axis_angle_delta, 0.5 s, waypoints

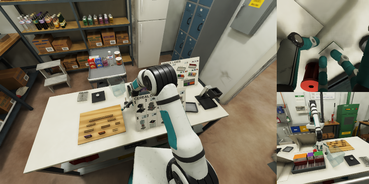R 551 257 30, -3 0 -100, 99 10 -3, 32, tips 0 -24 147, 113 -37 129, 14 20 146, -14 20 147, -111 -36 131. Base. Camera 21 194 854, 65 4 -76, 7 -100 0

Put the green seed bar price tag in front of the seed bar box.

position: 2.4 0.9 3.3; rotation: 0.01 -0.28 0.96 6.2; gripper: 3.3; thumb: 0.0 0.0 0.0; index: 0.0 0.0 0.0; middle: 0.1 0.0 0.0; ring: 0.0 0.0 0.0; little: -0.3 -0.1 -0.3
base: 0.0 0.0 0.0
